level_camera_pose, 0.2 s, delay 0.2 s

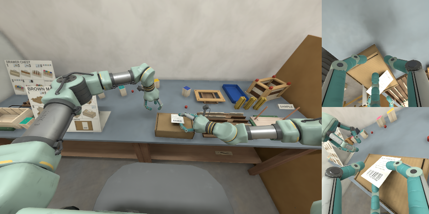R 129 488 395, -66 38 65, 52 86 3, 54, tips 0 -35 146, 30 17 147, -30 17 146. L -38 477 483, 15 98 9, 8 -10 99, 44, tips 0 30 147, 26 -15 147, -26 -15 147. Base. Head 3 45. Camera 631, 0 71 71, 100 0 0
R532622349434538565552586503054t500500500i500500500m500500500 L490619371515598509508490599044t500500500i500500500m500500500 B500500500 E500500

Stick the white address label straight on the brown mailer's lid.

R532626348439552559561579494054 Lt500500501 E499500
